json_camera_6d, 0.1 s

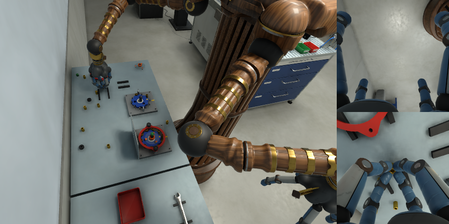R -433 -180 1243, -9 64 76, 66 61 -43, 11, tips 0 -15 178, 14 0 179, 0 15 178, -16 0 178. L 447 308 650, -9 64 76, -85 -45 28, 195, tips 0 110 179, 110 0 179, 0 -110 179, -110 0 179. Base. Camera 1763, 9 -64 -77
{"right": {"position": [-0.433, -0.180, 1.243], "rotation": [0.743, -0.466, 0.480, 0.662, 0.613, -0.431], "gripper": 0.011, "thumb": [0.000, -0.015, 0.178], "index": [0.014, 0.000, 0.179], "middle": [0.000, 0.015, 0.178], "ring": [-0.016, 0.000, 0.178]}, "left": {"position": [0.447, 0.308, 0.650], "rotation": [-0.522, 0.622, -0.583, -0.848, -0.453, 0.277], "gripper": 0.195, "thumb": [0.000, 0.110, 0.179], "index": [0.110, 0.000, 0.179], "middle": [0.000, -0.110, 0.179], "ring": [-0.110, 0.000, 0.179]}, "base": [0.000, 0.000, 0.000]}

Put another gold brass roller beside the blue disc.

{"right": {"position": [-0.424, -0.197, 1.220], "rotation": [0.749, -0.461, 0.476, 0.656, 0.617, -0.435], "gripper": 0.000, "thumb": [0.000, -0.003, 0.172], "index": [-0.005, 0.000, 0.167], "middle": [0.000, -0.003, 0.168], "ring": [0.002, 0.000, 0.167]}, "left": {"position": [0.447, 0.308, 0.650], "rotation": [-0.522, 0.622, -0.583, -0.848, -0.453, 0.276], "gripper": 0.195, "thumb": [0.000, 0.110, 0.179], "index": [0.110, 0.000, 0.179], "middle": [0.000, -0.110, 0.179], "ring": [-0.110, 0.000, 0.179]}, "base": [0.000, 0.000, 0.000]}
